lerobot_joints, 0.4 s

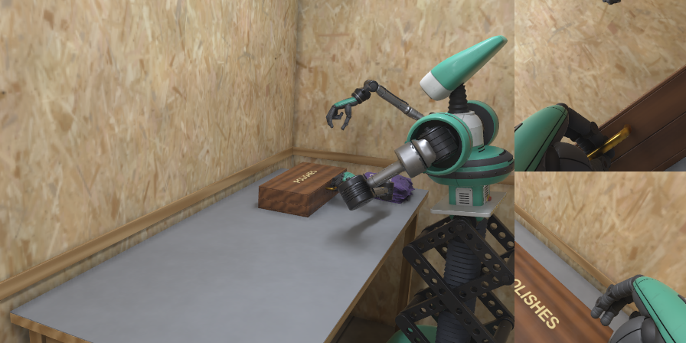R joints 76 50 -42 96 79 -75 16, 585 -178 282, 3 26 -97, 90 42 14, 31, tips 14 23 124, 24 70 125, 6 70 125, -10 41 66, -21 39 60. L joints 60 25 -99 110 -40 -94 100, 499 -9 56, 79 3 -62, -62 -4 -79, 0, tips 16 -47 122, 24 -54 125, 6 -50 123, -10 -43 56, -22 -42 51. Torso joints 227. Base. Camera -399 1881 690, 54 -80 -26, -82 -57 2
{"right_j1.pos": 76.4, "right_j2.pos": 50.1, "right_j3.pos": -42.3, "right_j4.pos": 96.4, "right_j5.pos": 79.2, "right_j6.pos": -74.6, "right_j7.pos": 15.8, "right_grip.pos": 33, "right_thumb_x.pos": 14.5, "right_thumb_y.pos": 23.4, "right_thumb_z.pos": 124.0, "right_index_x.pos": 23.7, "right_index_y.pos": 70.1, "right_index_z.pos": 125.2, "right_middle_x.pos": 6.0, "right_middle_y.pos": 69.7, "right_middle_z.pos": 125.1, "right_ring_x.pos": -9.9, "right_ring_y.pos": 40.5, "right_ring_z.pos": 66.1, "right_little_x.pos": -21.3, "right_little_y.pos": 39.2, "right_little_z.pos": 59.8, "left_j1.pos": 60.3, "left_j2.pos": 24.5, "left_j3.pos": -99.2, "left_j4.pos": 109.6, "left_j5.pos": -39.8, "left_j6.pos": -94.2, "left_j7.pos": 100.3, "left_grip.pos": 0, "left_thumb_x.pos": 15.8, "left_thumb_y.pos": -46.7, "left_thumb_z.pos": 122.0, "left_index_x.pos": 24.4, "left_index_y.pos": -53.5, "left_index_z.pos": 125.2, "left_middle_x.pos": 5.6, "left_middle_y.pos": -50.3, "left_middle_z.pos": 123.2, "left_ring_x.pos": -10.3, "left_ring_y.pos": -43.1, "left_ring_z.pos": 55.7, "left_little_x.pos": -21.8, "left_little_y.pos": -41.9, "left_little_z.pos": 51.1, "t1.pos": 226.7, "forward.pos": 0.0, "left.pos": 0.0, "turn_left.pos": 0.0}

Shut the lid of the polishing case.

{"right_j1.pos": 76.4, "right_j2.pos": 50.1, "right_j3.pos": -42.2, "right_j4.pos": 96.4, "right_j5.pos": 79.2, "right_j6.pos": -74.7, "right_j7.pos": 15.8, "right_grip.pos": 33, "right_thumb_x.pos": 14.6, "right_thumb_y.pos": 23.2, "right_thumb_z.pos": 124.0, "right_index_x.pos": 23.7, "right_index_y.pos": 70.2, "right_index_z.pos": 125.2, "right_middle_x.pos": 5.9, "right_middle_y.pos": 69.8, "right_middle_z.pos": 125.1, "right_ring_x.pos": -9.9, "right_ring_y.pos": 40.5, "right_ring_z.pos": 66.1, "right_little_x.pos": -21.0, "right_little_y.pos": 39.2, "right_little_z.pos": 59.8, "left_j1.pos": 59.8, "left_j2.pos": 24.2, "left_j3.pos": -99.6, "left_j4.pos": 108.8, "left_j5.pos": -40.0, "left_j6.pos": -94.0, "left_j7.pos": 100.6, "left_grip.pos": 1, "left_thumb_x.pos": 17.1, "left_thumb_y.pos": -62.1, "left_thumb_z.pos": 114.6, "left_index_x.pos": 21.4, "left_index_y.pos": -42.5, "left_index_z.pos": 121.2, "left_middle_x.pos": 5.1, "left_middle_y.pos": -44.9, "left_middle_z.pos": 120.5, "left_ring_x.pos": -10.1, "left_ring_y.pos": -42.6, "left_ring_z.pos": 55.7, "left_little_x.pos": -21.3, "left_little_y.pos": -41.4, "left_little_z.pos": 51.5, "t1.pos": 226.4, "forward.pos": 0.0, "left.pos": 0.0, "turn_left.pos": 0.0}
